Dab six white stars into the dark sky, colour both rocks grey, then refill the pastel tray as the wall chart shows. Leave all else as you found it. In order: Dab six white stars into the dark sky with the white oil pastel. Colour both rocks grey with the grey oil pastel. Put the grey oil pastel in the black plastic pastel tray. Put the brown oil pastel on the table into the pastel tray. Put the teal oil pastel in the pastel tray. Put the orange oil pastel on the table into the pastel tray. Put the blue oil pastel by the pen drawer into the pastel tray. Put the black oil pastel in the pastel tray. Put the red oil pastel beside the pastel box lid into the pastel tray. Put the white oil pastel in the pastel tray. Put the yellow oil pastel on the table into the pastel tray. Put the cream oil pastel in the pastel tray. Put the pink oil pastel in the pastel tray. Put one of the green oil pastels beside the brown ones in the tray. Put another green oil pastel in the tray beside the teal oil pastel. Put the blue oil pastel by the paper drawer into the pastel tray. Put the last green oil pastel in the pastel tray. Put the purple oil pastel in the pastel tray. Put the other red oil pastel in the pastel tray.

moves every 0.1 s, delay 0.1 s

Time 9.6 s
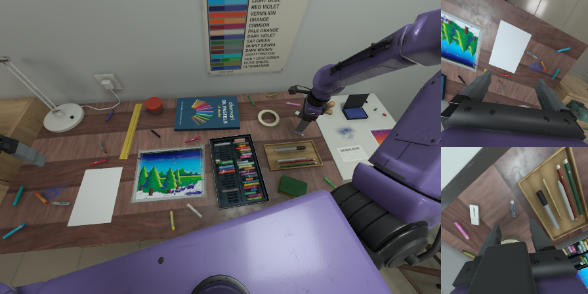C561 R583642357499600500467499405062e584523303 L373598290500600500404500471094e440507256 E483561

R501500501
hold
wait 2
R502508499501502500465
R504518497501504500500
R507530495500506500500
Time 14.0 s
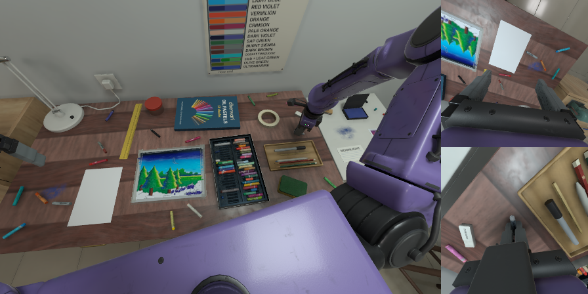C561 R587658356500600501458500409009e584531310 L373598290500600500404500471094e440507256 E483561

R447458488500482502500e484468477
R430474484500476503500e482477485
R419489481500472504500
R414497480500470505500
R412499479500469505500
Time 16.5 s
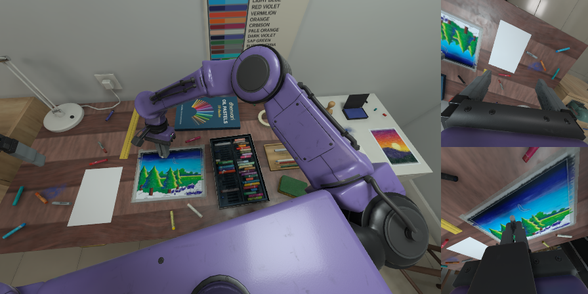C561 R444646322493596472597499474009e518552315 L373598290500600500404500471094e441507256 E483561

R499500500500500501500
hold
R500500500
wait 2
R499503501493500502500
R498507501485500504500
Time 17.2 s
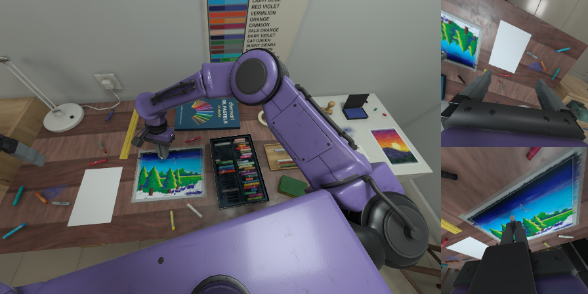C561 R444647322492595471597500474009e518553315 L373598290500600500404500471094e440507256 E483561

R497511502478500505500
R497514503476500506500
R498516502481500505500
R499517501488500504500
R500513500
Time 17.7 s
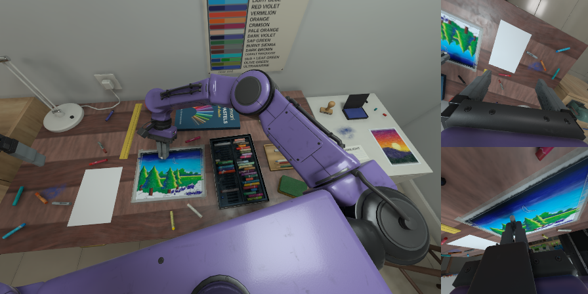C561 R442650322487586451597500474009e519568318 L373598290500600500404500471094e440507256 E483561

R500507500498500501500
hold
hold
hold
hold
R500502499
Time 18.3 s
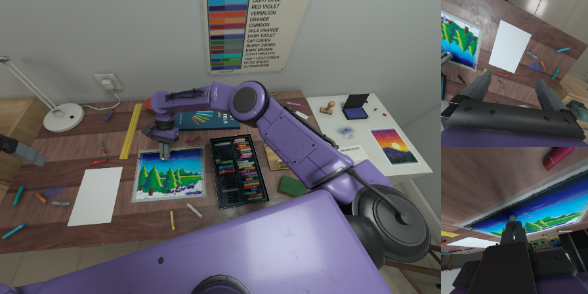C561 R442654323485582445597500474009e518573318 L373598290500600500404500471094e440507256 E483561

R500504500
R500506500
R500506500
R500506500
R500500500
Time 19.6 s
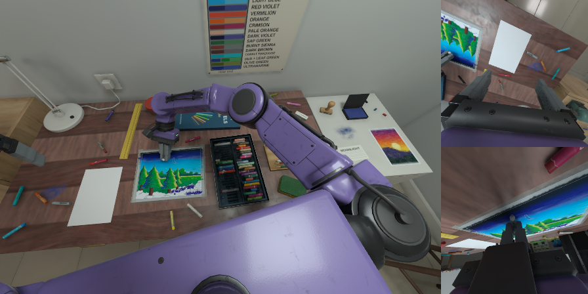C561 R442655323485582445597500474009e518574318 L373598290500600500404500471094e440507256 E483561

R508491504
R516493508
R518496509
R516501508
R510507505
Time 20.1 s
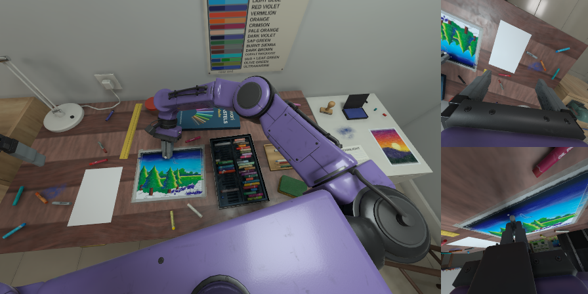C561 R446653325485582445597500474009e521571320 L373598290500600500404500471094e441507256 E483561

R505511502
hold
hold
R500497500
R501493500
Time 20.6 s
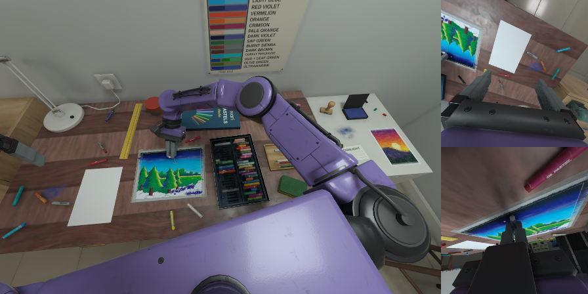C561 R448655326485582445597500474009e522572321 L373598290500600500404500471094e441507256 E483561

R508491498
R516492495
R519496494
R516500495
R510506498
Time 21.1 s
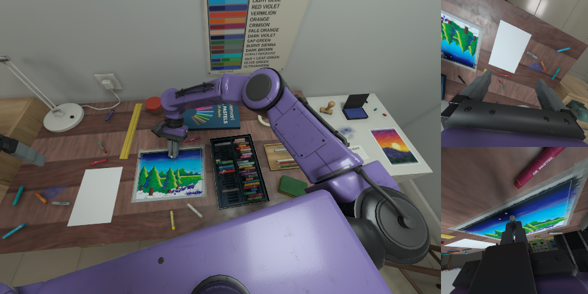C561 R452653325485582445597500474009e526567322 L373598290500600500404500471094e441507256 E483561

R504510499
R501510500
R500505500
R500497500
R502493500
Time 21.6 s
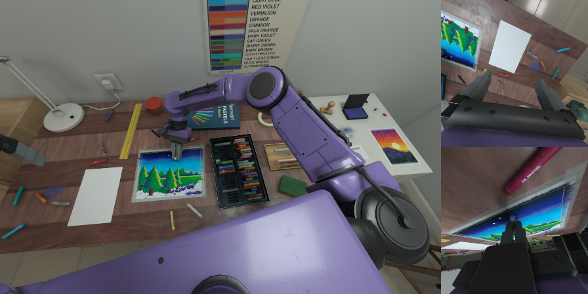C561 R454655324485582444597500474009e527568323 L373598290500600500404500471094e440507256 E483561

R508491504
R515491508
R517496508e514497506
R515500507
R509507504
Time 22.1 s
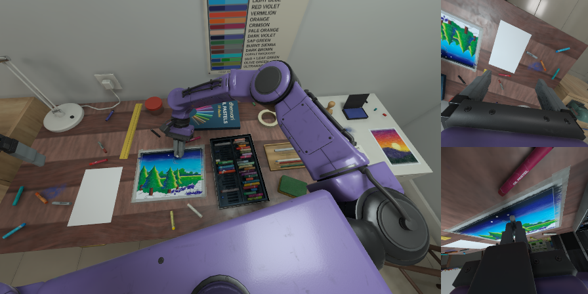C561 R457653325485582445597500474009e531565324 L373598290500600500404500471094e441507256 E483561

R504511502
hold
hold
R500497500
R502493500
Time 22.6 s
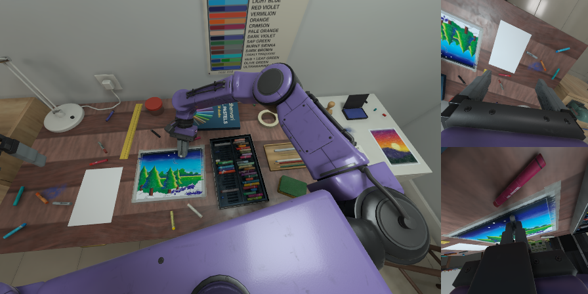C561 R460656327485582444597500474009e532567325 L373598290500600500404500471094e440507256 E483561

R508491497
R515491494
R518496493
R515500495
R509507497
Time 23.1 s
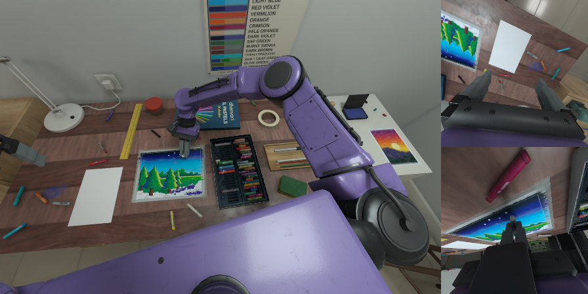C561 R463653325485582445597500474009e536563326 L373598290500600500404500471094e440507256 E483561

R504510499
R502510499
R500505500
R500497500
R502493501
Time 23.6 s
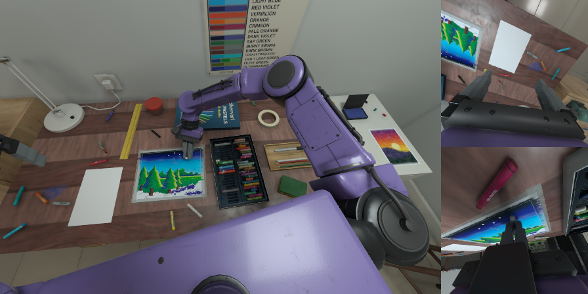C561 R465656325485582445597500474009e537564326 L373598290500600500404500471094e440507256 E483561

R508491504
R514491507
R516496507
R514501506
R509507503
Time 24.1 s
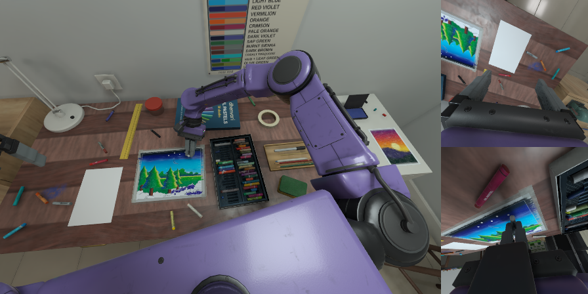C561 R468653326485582445597500474009e540561327 L373598290500600500404500471094e440507256 E483561

R504510502e502510502
R501509501
hold
R501497500
R501491500501500500500
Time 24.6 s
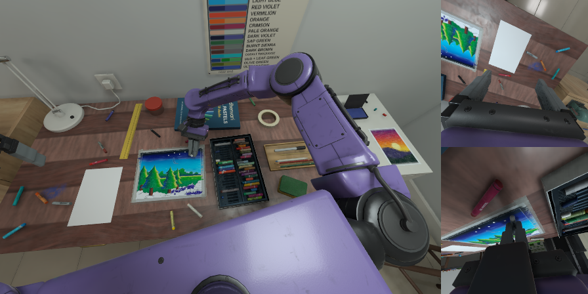C561 R471655327485582444597500474009e541563327 L373598290500600500404500471094e440507256 E483561

R501482501507500498500
R503474502514500496500
R509470501524500493500
R515470501530500492500
R517476500528500492500
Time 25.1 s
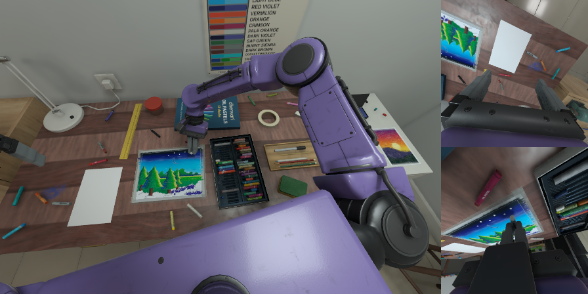C561 R471649328488588455597500474009e542553325 L373598290500600500404500471094e440507256 E483561

R515483500522500494500
R510491500513500496500
R505496501507500498500
hold
hold
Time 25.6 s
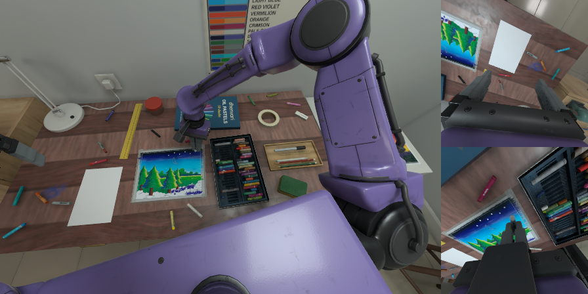C561 R476642328495598482597500474009e540534317 L373598290500600500404500471094e440507256 E483561

hold
hold
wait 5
R512497505e511498502 L497508498500493500468
R526495511501500500500e522495502 L494518495500485500500
R548491520503500499500e539488500 L489534491500472500500
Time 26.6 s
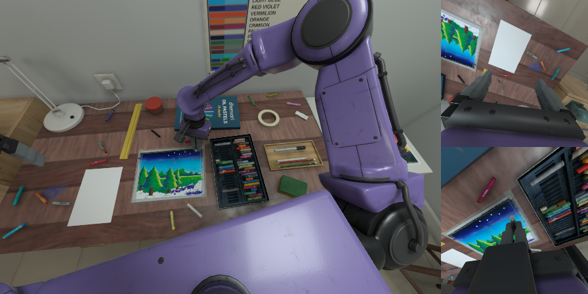C561 R478642329495598483597500474009e540533317 L372599290500600500405500468077e440507256 E483561

R565489527504500499500e550485497 L485547488500461500500
R577486532504500498500e558484493 L482557485500453500500
R583486534504500498500e562486490 L480562483500449500500
R585486535505500498500e562489486 L479564482500447501500
R585485535505500498500e562493483 L478563482500447501500
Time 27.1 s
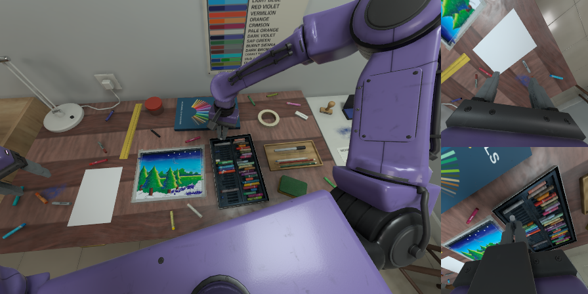C561 R504637340496599488597501474009e559528315 L366619285501600500436501423062e433514266 E483561

R586485535505500498500e560496480 L480558483500451501500
R586485535505500497500e557500479 L482551485500457501500
R587485535505500497500e554503478 L487539489500467501500
R586486535505500497500e550507477 L491528492500477501500
R581486533504500498500e544509479 L495516496501486501500
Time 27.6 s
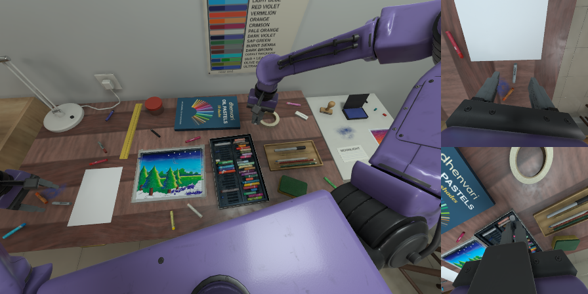C561 R538631353498600495597501474009e584527308 L359639279500600500491500400062e420526275 E483561

R573488530504500498500e536510481
R557490524e526508486
R541493517502500498500 L500500500500500500500
R524496510
R512498505501500499500
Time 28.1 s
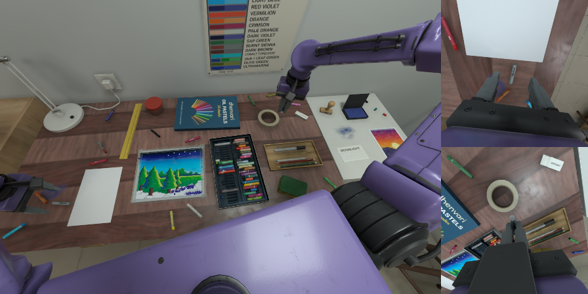C561 R562627363499600499597501474009e598530301 L358642279500600500499500400062e417528276 E483561

hold
hold
hold
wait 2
L496512500500500500465
L493524501500501500500
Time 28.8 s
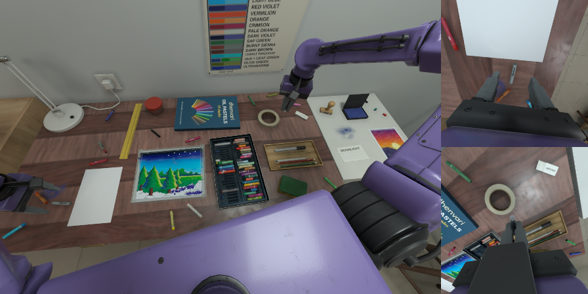C561 R564627364500600500597500474009e599531300 L358642279500600500499500400062e418528276 E483561

L491537501
L491542501500502500500
L494538501
L497529500
L500517500
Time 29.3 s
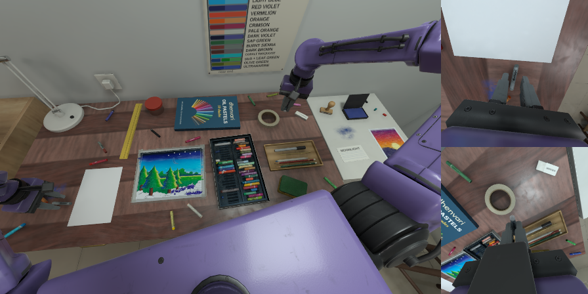C561 R564627364500600500597500474009e599531300 L355654279500600500497500400027e410536278 E483561

L500508500500500501473
hold
hold
hold
hold
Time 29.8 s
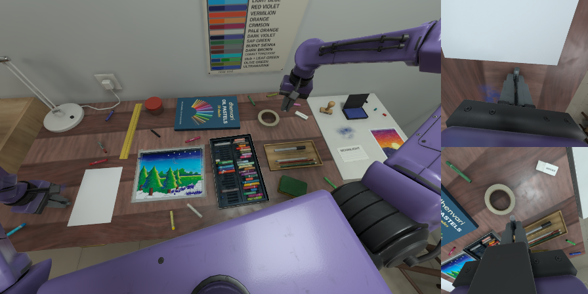C561 R564627364500600500597500474009e599531300 L355659279500600500497500400009e408538278 E483561

hold
L500489500e506495500
L502477501500502500500e513486498
L510459505500510500500e527473496
L523450510500520501500e539464493
L539457518501534502500e546464492
L551473523501545503500
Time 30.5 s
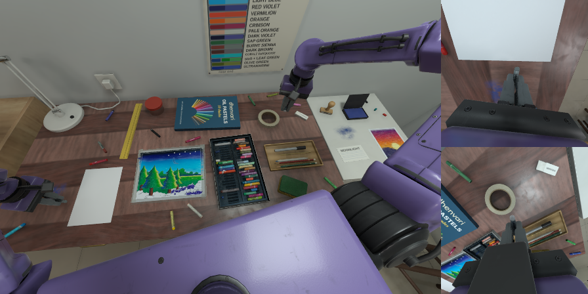C561 R564627364500600500597500474009e599531300 L358649280499600500489500401009e415532277 E483561

L558489527501552503500
L561497529501555503500
L562499530502555503500
L563499530503556502500e525482486
L563499529504556501500e520484485
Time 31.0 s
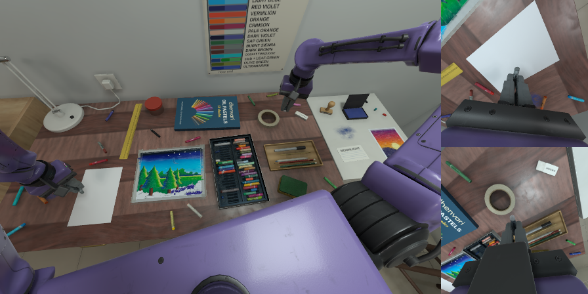C561 R564627364500600500597500474009e599531300 L379642291496600504430500429009e430521273 E483561

L564500528504556501500e515486486
L564500526504555500500
L565500523504555500500
L566499520504556499500
L568499516504556499500
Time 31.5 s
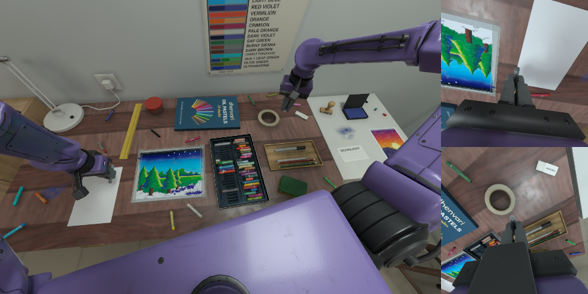C561 R564627364500600500597500474009e599531300 L404642301499599510400500497009e437515268 E483561

L569499511504556498500
L570499506504555497500e500495493
L571500500503555497500e501496495
L572500495503556496500e503498497
L574500487502556496500e503498497
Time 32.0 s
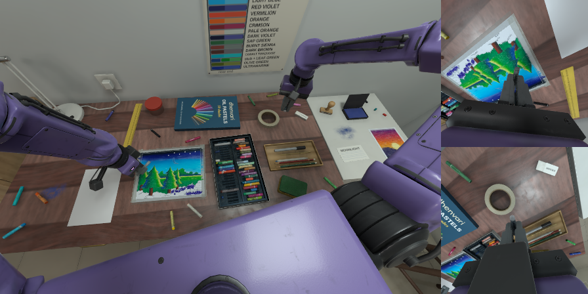C561 R564627364500600500597500474009e599531300 L428642306509599512421500561009e437512264 E483561

L575499480502556496500e506498498
L576499473501555496500e509499499
L575500469500554495500e513501501
L570503469499551494500
L562506472499545493500
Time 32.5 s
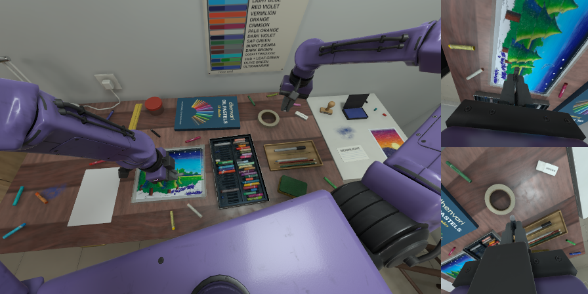C561 R564627364500600500597500474009e599531300 L461642298520598502493500600009e441512263 E483561

L545511479498532493500
L529514486498520493500
L514512493498510494500
hold
hold
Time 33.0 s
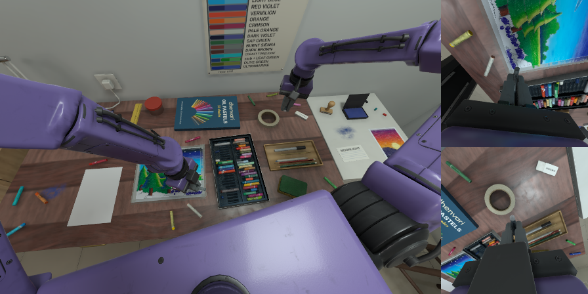C561 R564627364500600500597500474009e598531300 L478645290526596490535500594009e442516269 E483561

hold
hold
hold
hold
L505504505497500493500
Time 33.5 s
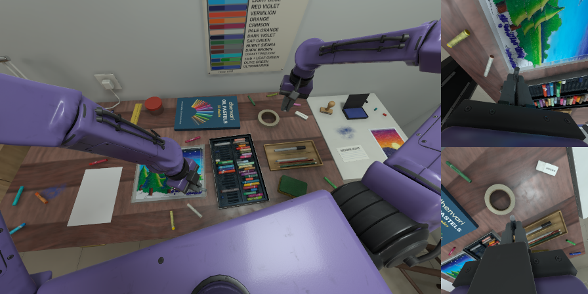C561 R564627364500600500597500474009e599531300 L479646290528595489537500593009e441517270 E483561

L510508511495500486500
L514512518492500479500
L513515520491500477500
L509516517493499482500
L505516510495499488500
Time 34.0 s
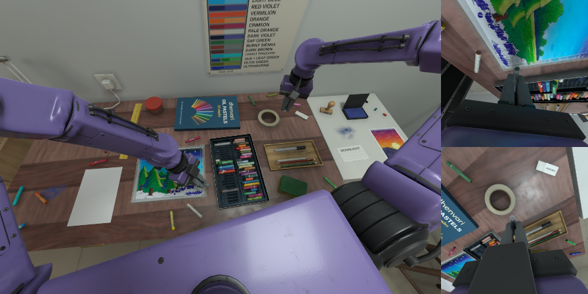C561 R564627364500600500597500474009e599531300 L483650295547586481538500593009e428527278 E483561

L503511504
hold
L501502500
hold
hold
L500501500
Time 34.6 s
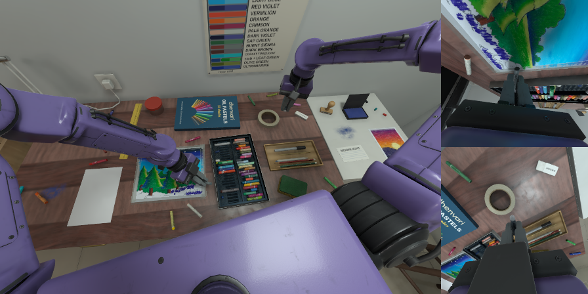C561 R564627364500600500597500474009e599531300 L484654297553582479537500593009e421536282 E483561

L500503500
L500504500
L500504500
hold
L500502500
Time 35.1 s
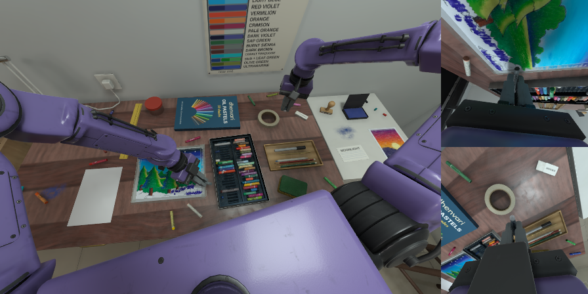C561 R564627364500600500597500474009e599531300 L484654297553582479537500593009e421537283 E483561

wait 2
L501501500
hold
L502501499
L502501498
hold
L501501497
L499501498
L497501498
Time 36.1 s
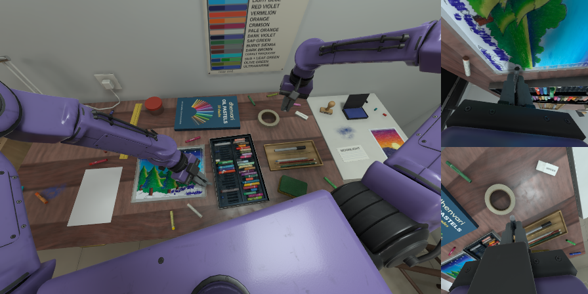C561 R564627364500600500597500474009e599531300 L484654297553582479537500593009e421537283 E483561

L496501499
L496501501
L499501503
L503501504
L505502504
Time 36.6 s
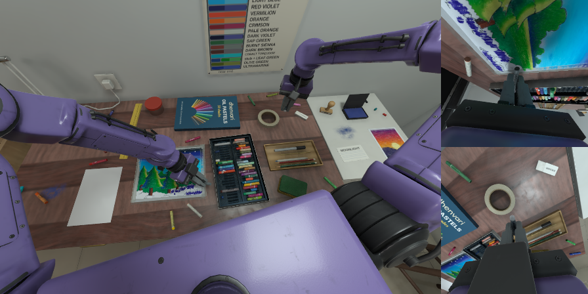C561 R564627364500600500597500474009e599531300 L483654297554582479537500593009e420537283 E483561

L505501503
L504501500
L504501496
L503501493
L503501492
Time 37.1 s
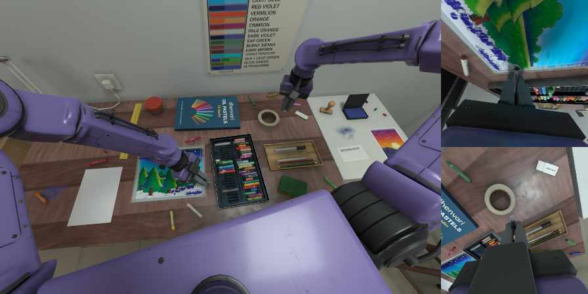C561 R564627364500600500597500474009e599531300 L485654298553582479537500593009e421537283 E483561

L501501494
L498501496
L495501497
L492501498500500500500
L491502499
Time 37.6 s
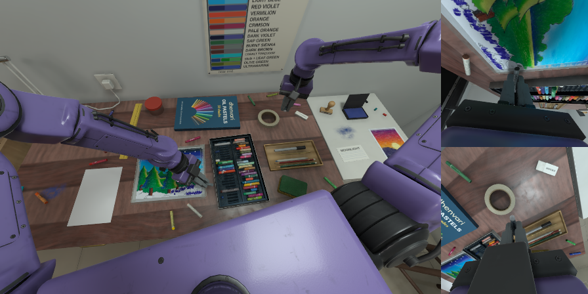C561 R564627364500600500597500474009e599531300 L485654296553582479537500593009e420537283 E483561

L492501502
L496501505
L499501507
L503501507
L506501506
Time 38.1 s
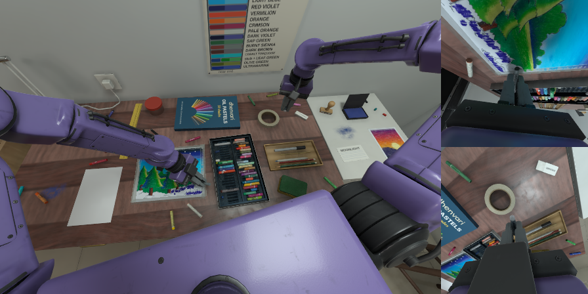C561 R564627364500600500597500474009e599531300 L483654297553582479537500593009e419537283 E483561

L508501505
L508501502
L506501499
L504501495
L502501492
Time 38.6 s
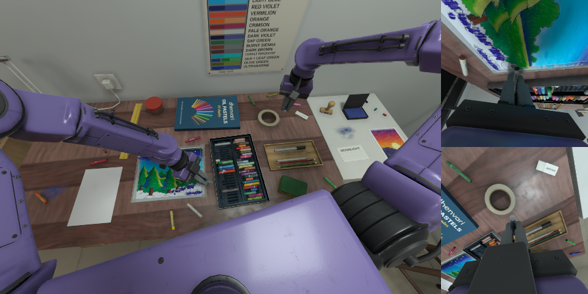C561 R564627364500600500597500474009e599531300 L485654298553582479537500593009e421537283 E483561

L502501490
L500501492
L498501494
L497501497
L497501498
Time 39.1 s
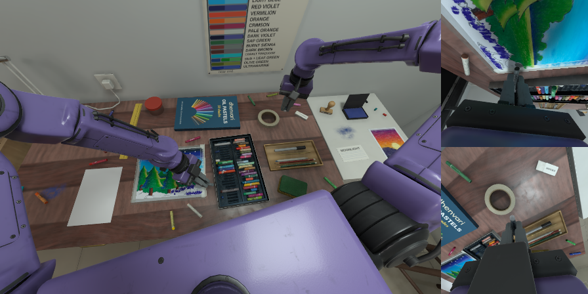C561 R564627364500600500597500474009e599531300 L485654296553582479537499593009e421537283 E483561

hold
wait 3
L498501500
L497501501
L494501501
L491501500
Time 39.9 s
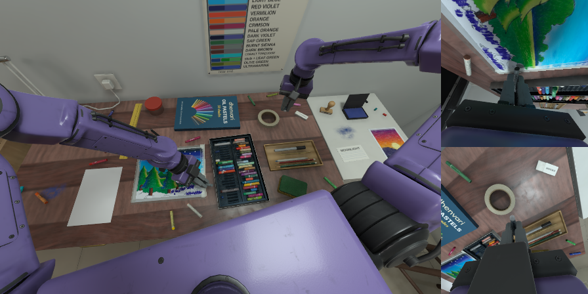C561 R564627364500600500597500474009e598531300 L485654296554582479537500593009e420537283 E483561

L489501498
L489501495
L491501492
L494501491
L498501490
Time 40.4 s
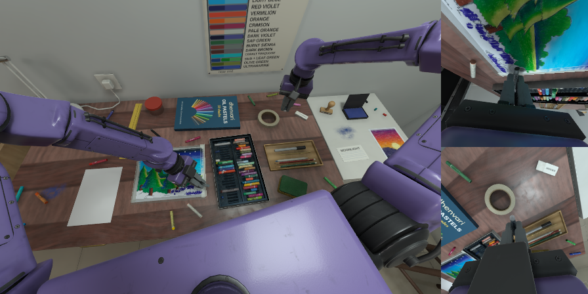C561 R564627364500600500597500474009e599531300 L481654295554582479537499593009e417537282 E483561

L502501490
L506501491
L509501493
L511501495
L512501498
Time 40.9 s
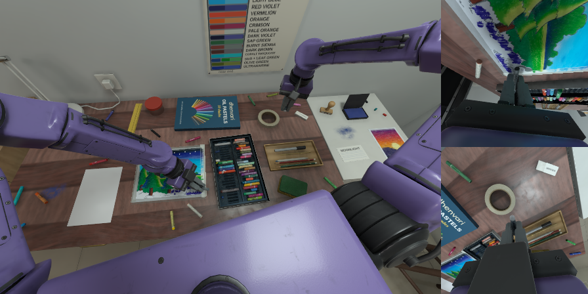C561 R564627364500600500597500474009e599531300 L482654292553582479537500593009e418536281 E483561

L511501501
L509501504
L506501507
L503501509
L501501511
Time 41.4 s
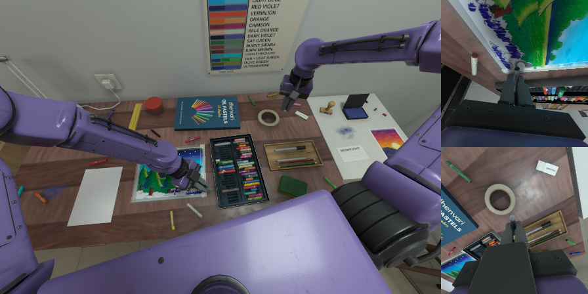C561 R564627364500600500597500474009e599531300 L485654292553582479537500593009e420537283 E483561

L499501512
L497501510
L494501507
L491501503
L489501500
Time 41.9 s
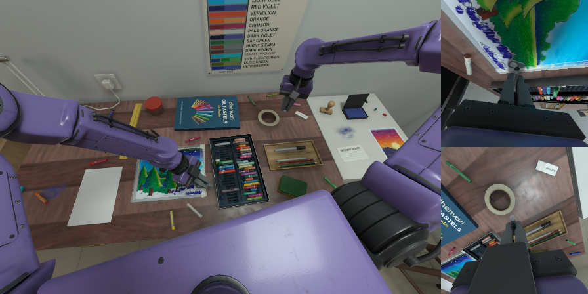C561 R564627364500600500597500474009e598531300 L485654295553582479537500593009e420537283 E483561

L489501497
L490501495
L493501492
L496501491
L500501490
